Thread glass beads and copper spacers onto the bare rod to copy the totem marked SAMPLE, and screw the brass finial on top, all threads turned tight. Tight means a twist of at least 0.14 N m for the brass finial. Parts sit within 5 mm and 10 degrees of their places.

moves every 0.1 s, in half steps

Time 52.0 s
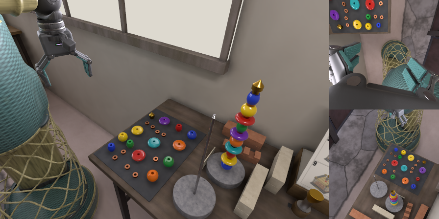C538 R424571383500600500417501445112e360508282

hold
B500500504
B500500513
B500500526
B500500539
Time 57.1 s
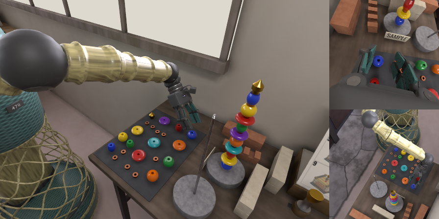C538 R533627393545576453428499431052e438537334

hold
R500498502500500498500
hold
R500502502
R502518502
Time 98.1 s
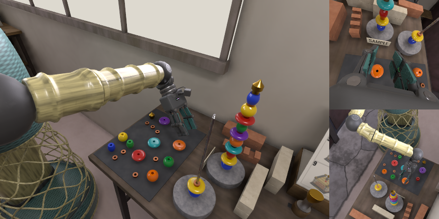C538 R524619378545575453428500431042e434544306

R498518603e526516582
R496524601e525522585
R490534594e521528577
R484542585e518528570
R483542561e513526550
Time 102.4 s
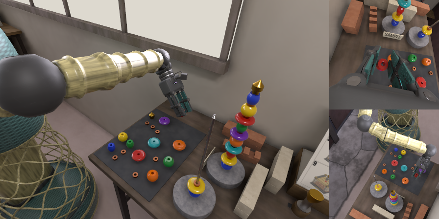C538 R523612398546575453428500430030e438543324

R504404454
R505408450
R506412445e476460456
R505412441e475464454
R507416437
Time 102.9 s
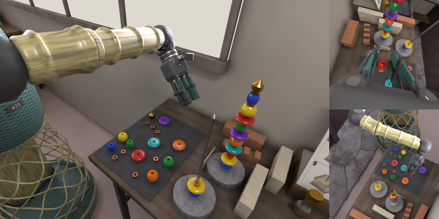C538 R524588384546575453428500430030e431530312

R506416433
R507422429
R508424426
R507430423
R507432421e469480452
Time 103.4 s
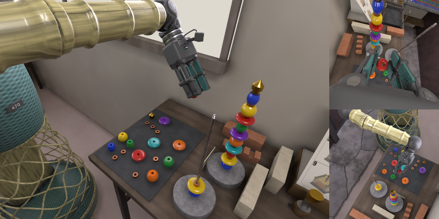C538 R526567365546575453428500430030e422520300

R506436417
R507440412
R509448410
R508454408
R508464406
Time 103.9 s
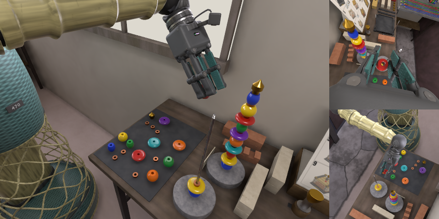C538 R528552341546575453428500430030e414516287

R508474408e473504451
R506490427e481510459
R505500448e486508472
R503502475e493504487
R501498494
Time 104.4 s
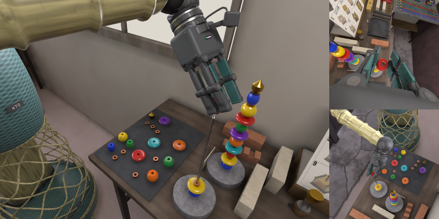C538 R529549324546575453428500430030e408517278

hold
hold
R500504502
R500508502
R500512502
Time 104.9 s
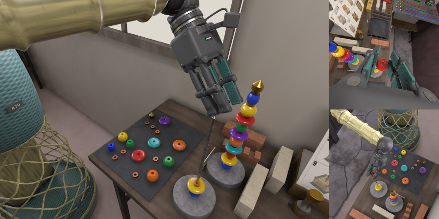C538 R530550324546575453428500430030e409518278

R500516500
R500516500
R500516500
R500520500
R498530500
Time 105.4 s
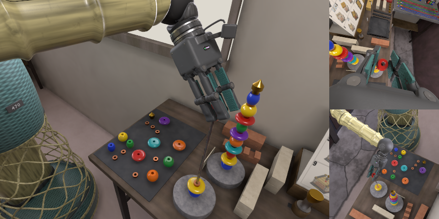C538 R530554324546575453428500430030e409519277

R498552500
R500574500
R500590502e513542487
R500598502e513548485
R498606500e513550485
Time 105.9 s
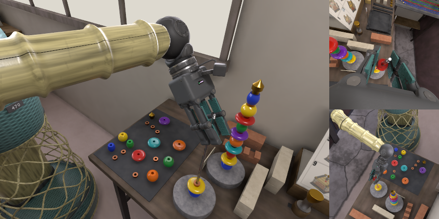C538 R530575324546575452428500431030e411528274

R498606500e514548489
R498604502e515546493
R498604502e515548495
R500602502e515552495
R498598500
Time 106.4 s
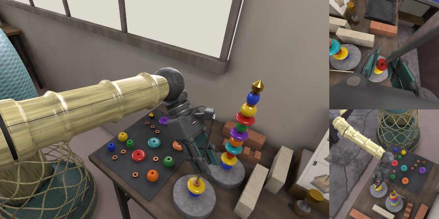C538 R530603324546575452428500431030e415541272

R498580500
R498562502
R498540502
R498526502500500500512
R498510502
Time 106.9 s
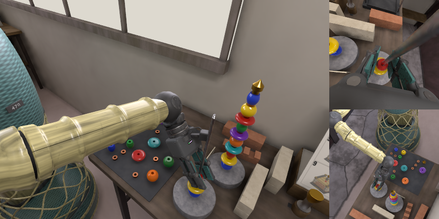C538 R530618324546575452428500431035e417548272

R500502500
hold
hold
hold
R483494516
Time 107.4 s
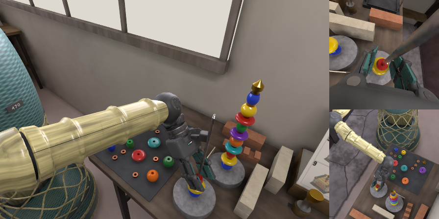C538 R530619324546575452428500431042e418548272

R467488536500500500488
R458484559e505490511
R453484576e511490520
R456490590e520490534
R462494595
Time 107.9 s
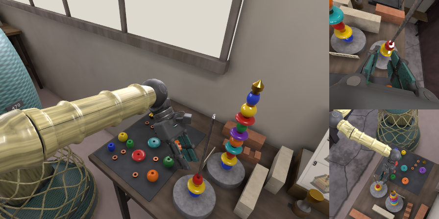C538 R519616340546575453428500430030e420545276

R464498598
R467500600
R467502600e531500559
R464504598e531506559
R464508596
